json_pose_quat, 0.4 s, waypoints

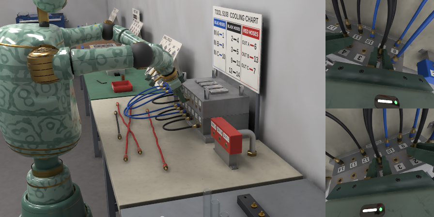R 598 41 132, 44 17 -88, 0 98 19, 14. L 601 140 132, 44 -20 -88, 2 98 -21, 14. Base. Camera 128 -1578 656, 22 92 -32, 97 -24 -4
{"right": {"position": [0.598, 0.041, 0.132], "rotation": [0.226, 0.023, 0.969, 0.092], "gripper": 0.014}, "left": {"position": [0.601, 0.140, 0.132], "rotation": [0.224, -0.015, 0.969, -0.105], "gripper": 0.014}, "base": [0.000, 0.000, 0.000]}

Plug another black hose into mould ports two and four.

{"right": {"position": [0.621, 0.040, 0.133], "rotation": [0.230, 0.023, 0.968, 0.095], "gripper": 0.000}, "left": {"position": [0.624, 0.139, 0.132], "rotation": [0.226, -0.015, 0.968, -0.106], "gripper": 0.000}, "base": [-0.001, 0.000, 0.000]}
